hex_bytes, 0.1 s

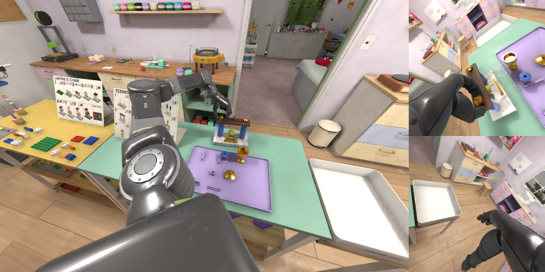R 505 235 -87, 0 100 0, 91 0 41, 96, tips 15 -12 123, 21 106 124, 4 106 125, -13 107 122, -28 104 102. L 87 450 640, -2 100 0, -99 -1 13, 28, tips 15 -25 125, 23 -68 126, 6 -68 126, -10 -42 59, -22 -40 54. Base. Head 66 42. Camera 616, -1 68 73, 100 1 0

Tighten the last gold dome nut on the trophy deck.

8008008008008008000008008008008008008008008008008008008008008008008048027FB8077FF614B40800800800800800800800800800800800800800800800800800800800800
